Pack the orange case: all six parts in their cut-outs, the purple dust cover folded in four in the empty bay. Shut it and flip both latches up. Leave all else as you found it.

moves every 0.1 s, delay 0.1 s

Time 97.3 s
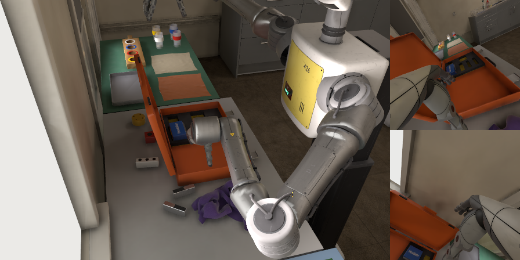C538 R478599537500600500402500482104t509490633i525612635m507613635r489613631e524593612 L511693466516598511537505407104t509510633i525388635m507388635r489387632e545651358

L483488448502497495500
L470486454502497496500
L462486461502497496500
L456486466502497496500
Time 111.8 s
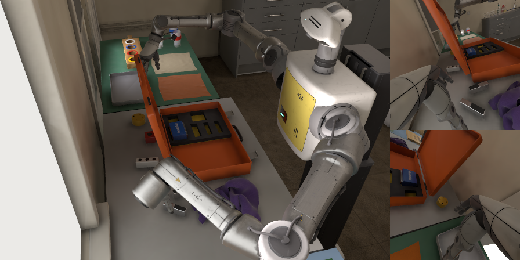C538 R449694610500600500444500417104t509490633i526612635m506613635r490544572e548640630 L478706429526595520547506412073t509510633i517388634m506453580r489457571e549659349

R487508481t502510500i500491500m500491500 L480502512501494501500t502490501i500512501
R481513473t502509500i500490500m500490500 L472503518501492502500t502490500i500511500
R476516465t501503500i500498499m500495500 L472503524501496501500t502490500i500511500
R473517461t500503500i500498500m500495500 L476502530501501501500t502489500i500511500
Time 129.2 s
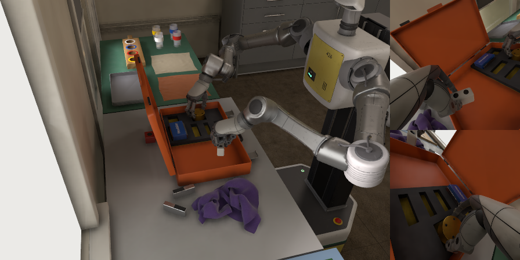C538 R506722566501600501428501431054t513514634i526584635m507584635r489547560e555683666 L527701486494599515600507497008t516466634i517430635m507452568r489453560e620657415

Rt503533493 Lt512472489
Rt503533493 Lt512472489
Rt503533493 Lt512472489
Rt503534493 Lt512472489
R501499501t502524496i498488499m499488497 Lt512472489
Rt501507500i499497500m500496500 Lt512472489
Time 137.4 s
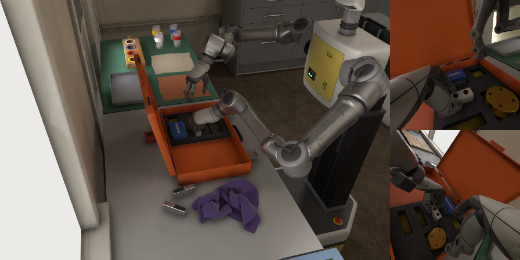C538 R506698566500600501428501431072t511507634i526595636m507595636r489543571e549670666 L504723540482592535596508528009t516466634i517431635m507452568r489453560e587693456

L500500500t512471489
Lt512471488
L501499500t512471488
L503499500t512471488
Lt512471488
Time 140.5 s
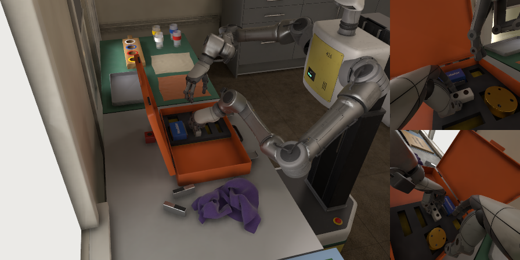C538 R505698566501600501428501431072t511507634i526595635m507595636r489543571e549670666 L504723541481592535596509528009t516466634i517431635m507452568r489453560e587693456

L502502499t512471489
L502503499t512471489
L501503498t512472489
L501502497t512472489
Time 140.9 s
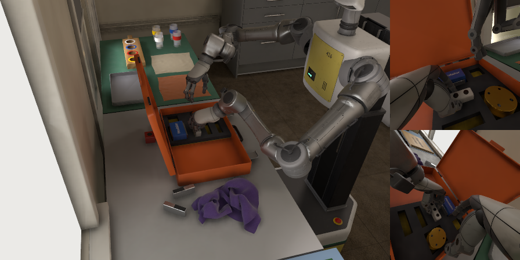C538 R506698566500600501428501431072t511507634i526595635m507595636r489543571e549670666 L504723541481592535596509528008t516466634i517430635m507452568r489453560e588694456

L502501497t512472489
Lt512472489
L501501499t512472489
L500502499t512472489
Lt512472489
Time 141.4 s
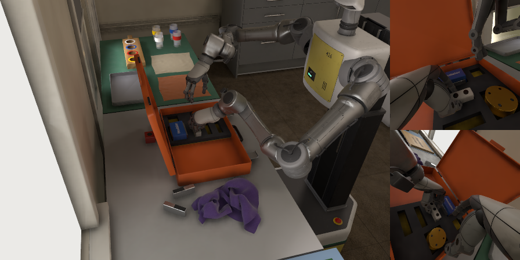C538 R505698566501600501428501431072t511507634i526595636m507595636r489543571e549670666 L504723540481592535596508528008t516466634i517430635m507452568r489453560e588694456

L501503499t512472489i505530488
Lt512472489
L501501497t512472489i506529488
L501501496t512472489
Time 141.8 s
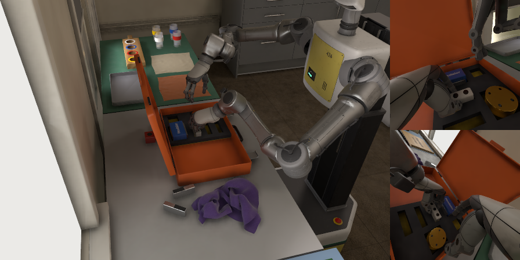C538 R506698566500600501428501431072t511507634i526595635m507595636r489543571e549670666 L504723540481592535596508528008t516466634i516430635m507452568r489453560e588694456

L502501497t512472489
L502499497t512472489
L501500497t512472489
L500501498t512472489
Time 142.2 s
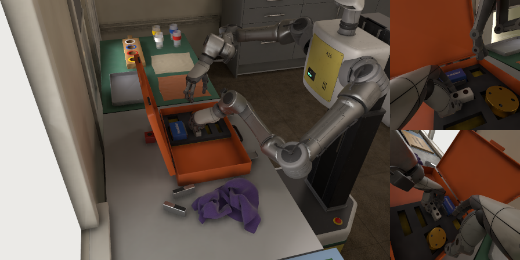C538 R505698566501600500428501431072t511507634i526595635m507595636r489543571e549670666 L504723540482592535596508528008t516466634i516430635m507452568r489453560e588694456

Lt511472489
L500502498t511472489
Lt511472489
Lt511472489
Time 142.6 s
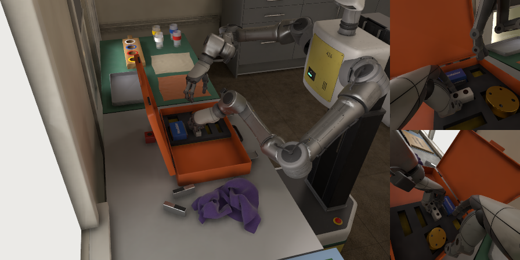C538 R506698566500600501428501431072t511507634i526595635m507595636r489543571e549670666 L504723540481592535596508528009t516466634i516430635m507452568r489453560e588694456

L500501496t511472489
Lt511472489
L500501498t511472489i505530488
L501502499t511472489
Lt511472489
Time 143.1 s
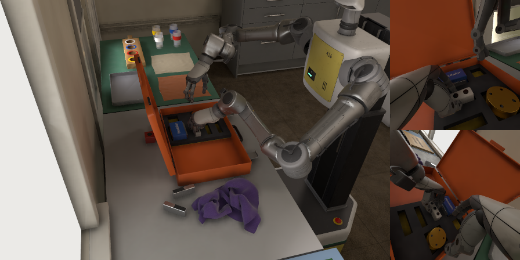C538 R506698566501600501428501431072t511507634i526595635m507595636r489543571e549670666 L504723540482592535596508528009t516466634i517430635m507452568r489453560e588694456

L501503499t511472489i504530487
Lt511472489
L500502498t511472489i504531487
L499501498t511473489
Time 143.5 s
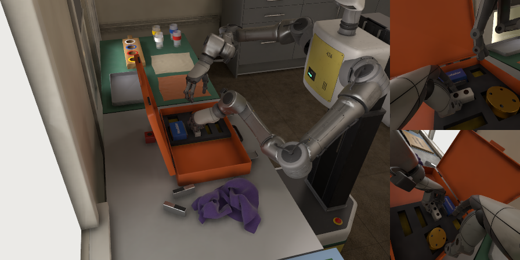C538 R506698566500600501428501431072t511507634i526595636m507595636r489543571e549670666 L504723540481592535595508529008t516466633i519430635m507452568r489453560e588694456

L499501498t512472489
L499500497t511472489i505529488
L499500498t511471489m500499500
L501500499t512471489i504530487
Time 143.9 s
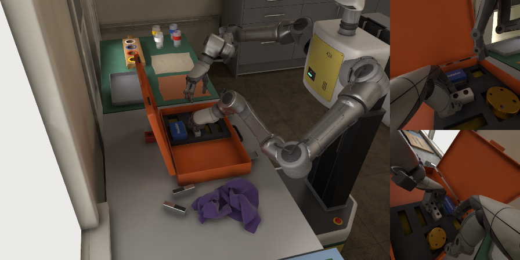C538 R506698566500600501428501431072t511507634i526595636m507595636r489543571e549670666 L504723539482592535596508528009t516466634i518431635m507452568r489453560e588693456

L501501500t512471489i498532485
Lt513471489
L501502498t513471488i504529487
L501503498t513470488i505528488
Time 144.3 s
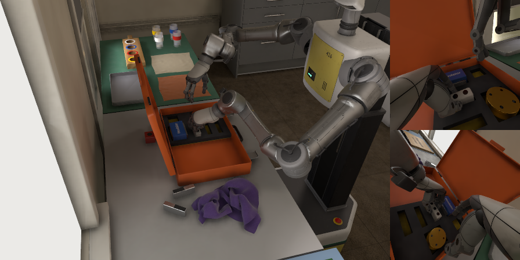C538 R505698566501600501428501431072t511507634i526595636m507595636r489543571e549670666 L504723540482592535596508528009t516467634i516432635m507451568r489453560e588694456

Lt513471488
L500501498t513471489
L499501499t513471489i501531486
L499502499t513471489i499532485
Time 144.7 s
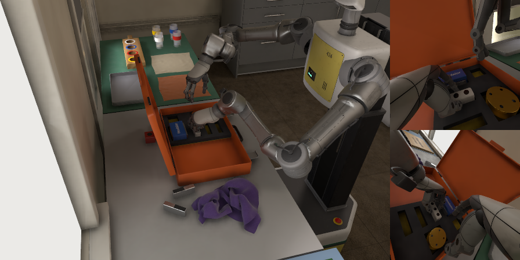C538 R506698566500600501428501431072t511507634i526595635m507595636r489543571e549670666 L504723540482592535596508528009t516466634i523431636m507451568r489453560e588694456

L501502500t513471488i501531486
L502503499t514470488i505528488
Lt514471489
L501502499t513471489i504529488
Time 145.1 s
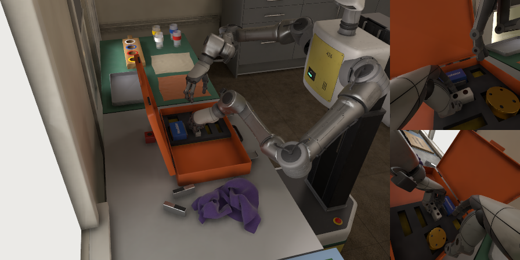C538 R506698566500600501428501431072t511507634i526595636m507595636r489543571e549670666 L504723540482592535596508528009t516466634i518431635m507451568r489453560e588694456

L500501500t514471489
L500500501t514471488i504530487
L500501501t514471489
L500500502t514471488
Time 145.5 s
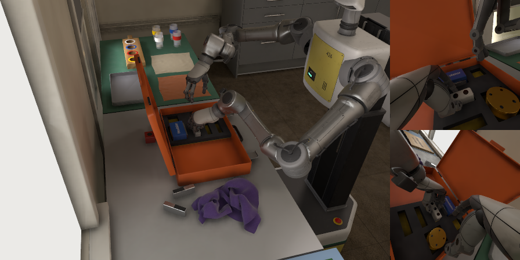C538 R506698566500600501428501431072t511507634i526595636m507595636r489543571e549670666 L503723540482592535596508528009t516467634i518431635m507451568r489453560e588694457

L501499501t514471488i505528488
L501500500t514471488
L501501499t514471489
L501502500t514471489i499532485
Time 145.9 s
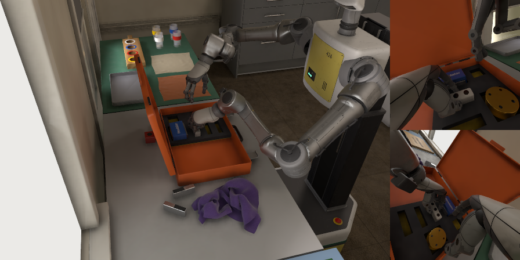C538 R506698566501600501428501431072t511507634i526595635m507595636r489543571e549670666 L503723540482592535596508528009t516466634i521431635m507451568r489453560e587694457

Lt514471489
L500503500t514471488
L501502500t514471488i503529487
L502501501t514470488i504528488
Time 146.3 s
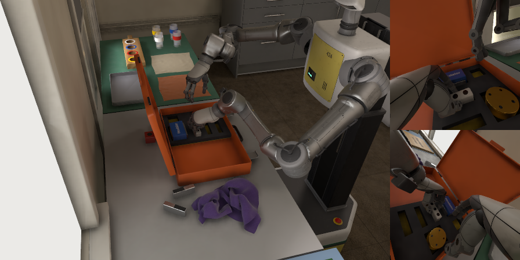C538 R506698566500600501428501431072t511507634i526595636m507595636r489543571e549670666 L504723540482592535596508528009t516467634i517431635m507451568r489453560e588694457

Lt514471488
L502500501t514471489i500531486
L502499502t514471488i497533484
L502500501t514471489i498532485
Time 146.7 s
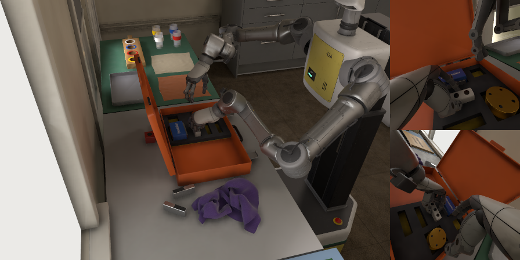C538 R506698566500600501428501431072t511507634i526595636m507595636r489543571e549670666 L504723540482592535595508529009t516466633i525431636m507451568r489453560e588694457

L502501500t514471488i502530487
L503502499t514471488i504529488
L502502499t514471488i505528488
Lt514472489
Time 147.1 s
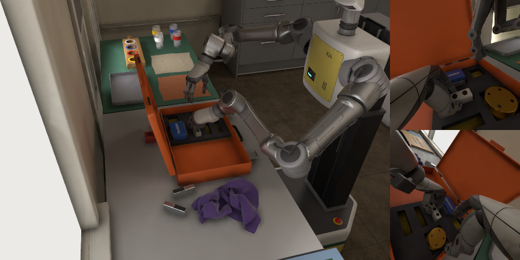C538 R505698566500600501428501431072t511507634i526595636m507595636r489543571e549670666 L504723541481592535596509528009t516466633i517431635m507451568r489453560e588694457

L503501499t514472489i504530488
L502500498t514472489i500533485
L501501498t514473489i500532485
Lt514473489i505529488
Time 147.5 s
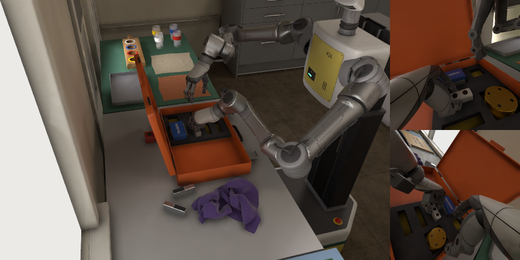C538 R505699566501600501428501431072t511507634i526595635m507595636r489543571e549670666 L504723541481592535595508529009t516465633i517430635m507451568r489453560e588695457

L502502499t514472489
L501503499t514472489
L502503498t514473489i505530488
L503502497t514473489
L502501498t514473489
